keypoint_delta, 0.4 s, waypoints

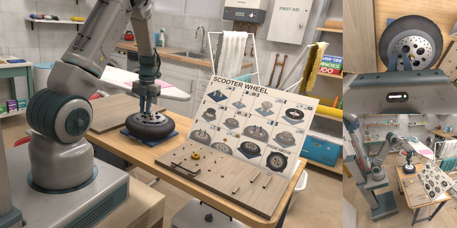R -74 383 1031, 0 100 -1, 92 0 -39, 15. Base. Camera 482, 4 35 94, 99 -10 0

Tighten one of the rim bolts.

R499500501499500499499501499 B500500500
